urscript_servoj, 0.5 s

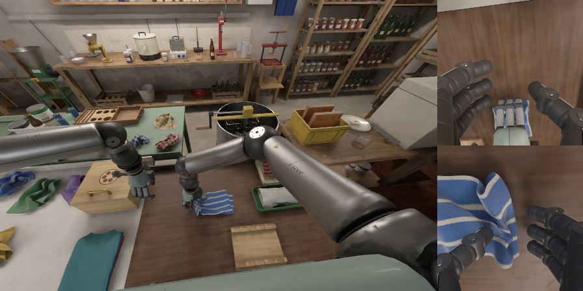R joints 79 -8 -120 74 -60 -4 83, 453 78 30, 1 0 -100, -1 100 0, 38, tips 0 -28 145, 23 27 146, 0 27 146, -23 27 146. L joints 95 50 -110 113 -74 -3 -38, 466 258 186, 0 0 -100, 98 -18 0, 40, tips 0 30 145, 23 -28 147, 0 -28 147, -23 -28 147. Torso joints 850. Base. Camera 136 -6 777, 68 -8 -73, -11 -99 0
servoj([1.3758, -0.1311, -2.0865, 1.2937, -1.0470, -0.0705, 1.4484]) # right
rq_move(179) # right
set_thumb([0.000, -0.028, 0.145]) # right
set_index([0.023, 0.027, 0.146]) # right
set_middle([0.000, 0.027, 0.146]) # right
set_ring([-0.023, 0.027, 0.146]) # right
servoj([1.6636, 0.8758, -1.9188, 1.9717, -1.2917, -0.0499, -0.6711]) # left
rq_move(174) # left
set_thumb([0.000, 0.030, 0.145]) # left
set_index([0.023, -0.028, 0.147]) # left
set_middle([0.000, -0.028, 0.147]) # left
set_ring([-0.023, -0.028, 0.147]) # left
set_torso([0.850])
set_base([0.000, 0.000, 0.0000])

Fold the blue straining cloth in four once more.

servoj([1.3802, -0.1050, -2.0859, 1.3242, -1.0453, -0.0805, 1.4486]) # right
rq_move(196) # right
set_thumb([0.000, -0.024, 0.145]) # right
set_index([0.023, 0.023, 0.146]) # right
set_middle([0.000, 0.023, 0.146]) # right
set_ring([-0.023, 0.023, 0.146]) # right
set_base([0.000, 0.000, -0.0002])
